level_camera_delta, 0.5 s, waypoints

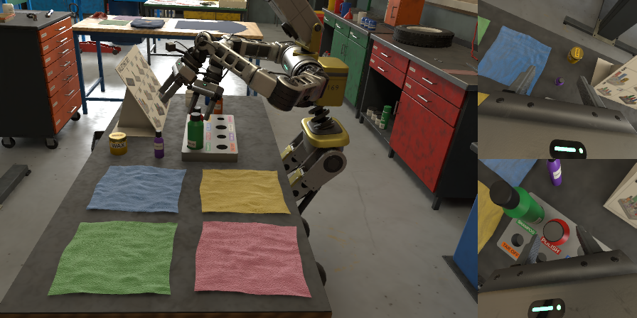R -119 534 1379, -31 86 -39, -78 0 63, 70. L -216 413 1226, -63 77 -14, -23 0 97, 82. Base. Camera 1474, 3 46 89, 100 -6 0

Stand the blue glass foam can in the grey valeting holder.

R518454543501505499500 L500500500 B500500500
